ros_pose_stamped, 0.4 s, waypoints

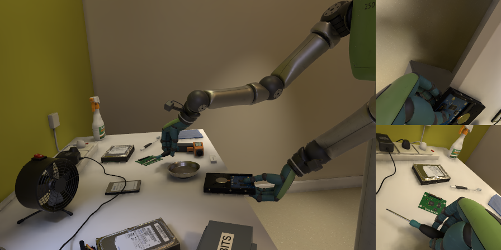R 716 -276 58, 20 9 -98, 40 -92 0, 11, tips 11 28 126, 21 56 123, 2 54 121, -13 66 122, -27 70 109. L 527 -25 4, 84 -54 -6, -4 -18 98, 10, tips 16 -30 126, 22 -57 125, 4 -54 121, -12 -53 120, -28 -62 109. Camera 878 607 373, -25 -94 -24, -96 27 -4
right_pose: {position: {x: 0.7157, y: -0.2760, z: 0.0585}, orientation: {x: -0.973, y: -0.204, z: -0.108, w: 0.022}}
right_gripper: {position: 0.0115}
right_thumb: {thumb_x: 0.0113, thumb_y: 0.0282, thumb_z: 0.1260}
right_index: {index_x: 0.0209, index_y: 0.0556, index_z: 0.1234}
right_middle: {middle_x: 0.0015, middle_y: 0.0539, middle_z: 0.1212}
right_ring: {ring_x: -0.0131, ring_y: 0.0658, ring_z: 0.1216}
right_little: {little_x: -0.0271, little_y: 0.0696, little_z: 0.1094}
left_pose: {position: {x: 0.5272, y: -0.0250, z: 0.0036}, orientation: {x: 0.667, y: 0.292, z: 0.380, w: 0.571}}
left_gripper: {position: 0.0101}
left_thumb: {thumb_x: 0.0160, thumb_y: -0.0304, thumb_z: 0.1260}
left_index: {index_x: 0.0219, index_y: -0.0567, index_z: 0.1245}
left_middle: {middle_x: 0.0044, middle_y: -0.0543, middle_z: 0.1214}
left_ring: {ring_x: -0.0124, ring_y: -0.0528, ring_z: 0.1198}
left_little: {little_x: -0.0276, little_y: -0.0620, little_z: 0.1090}

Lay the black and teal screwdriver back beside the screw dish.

right_pose: {position: {x: 0.7156, y: -0.2757, z: 0.0539}, orientation: {x: -0.973, y: -0.204, z: -0.109, w: 0.021}}
right_gripper: {position: 0.0000}
right_thumb: {thumb_x: 0.0157, thumb_y: 0.0587, thumb_z: 0.1156}
right_index: {index_x: 0.0206, index_y: 0.0449, index_z: 0.1189}
right_middle: {middle_x: 0.0045, middle_y: 0.0421, middle_z: 0.1140}
right_ring: {ring_x: -0.0123, ring_y: 0.0653, ring_z: 0.1223}
right_little: {little_x: -0.0270, little_y: 0.0697, little_z: 0.1094}
left_pose: {position: {x: 0.5271, y: -0.0242, z: 0.0025}, orientation: {x: 0.667, y: 0.293, z: 0.381, w: 0.569}}
left_gripper: {position: 0.0000}
left_thumb: {thumb_x: 0.0167, thumb_y: -0.0533, thumb_z: 0.1190}
left_index: {index_x: 0.0213, index_y: -0.0470, index_z: 0.1203}
left_middle: {middle_x: 0.0044, middle_y: -0.0491, middle_z: 0.1185}
left_ring: {ring_x: -0.0124, ring_y: -0.0526, ring_z: 0.1197}
left_little: {little_x: -0.0273, little_y: -0.0626, little_z: 0.1089}
